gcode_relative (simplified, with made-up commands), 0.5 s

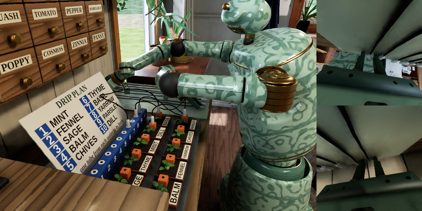R 863 -171 -6, 73 -4 -69, 7 100 1, 25. L 358 -96 -6, -73 13 -67, -19 -98 1, 24. Base. Camera 422 882 463, 11 -89 -44, -99 -12 -1

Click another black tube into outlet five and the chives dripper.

T1 G91 G1 X1.0 Y0.1 Z-1.4 A0.0 B0.0 C0.0 S0.0
T2 G91 G1 X-2.1 Y0.1 Z-0.8 A0.1 B-0.4 C0.0 S0.5
